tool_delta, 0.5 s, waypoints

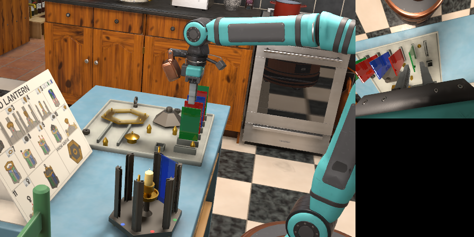R 96 549 1452, 0 100 -1, -18 -1 -98, 27. Camera 731, 3 39 92, 100 -8 0

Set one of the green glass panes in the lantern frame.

R500499560501500499500
